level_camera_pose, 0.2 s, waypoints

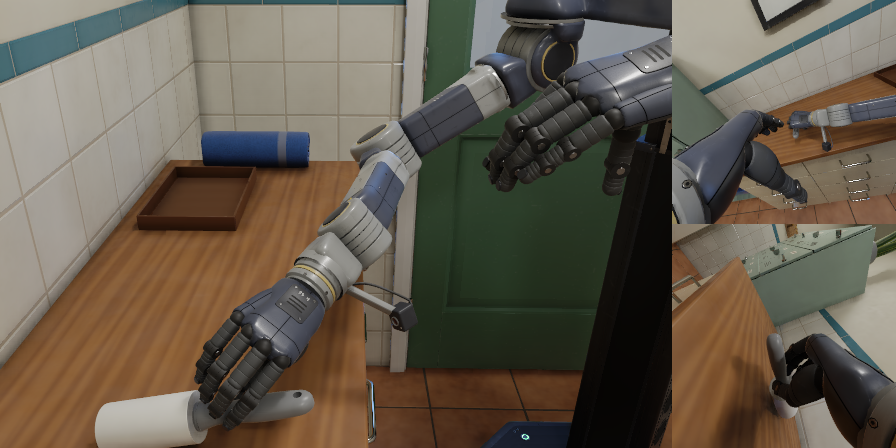R -104 428 459, -60 74 -30, -11 -45 -89, 16, tips 16 32 124, 22 65 125, 5 62 125, -12 59 122, -28 61 110. L 192 187 486, -27 94 20, 96 23 18, 96, tips 15 12 123, 21 -106 124, 4 -106 125, -13 -107 122, -28 -104 102. Camera 487, 0 44 90, 100 0 0
R474607365440574470489455411016t500500500i500500500m500500500r500500500l500500500 L548547372473594520596523518096t500500500i500500500m500500500r500500500l500500500

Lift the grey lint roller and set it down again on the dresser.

R475611365439573470489455412001t502519494i498489497m500494498 L548547372473594520596524518096
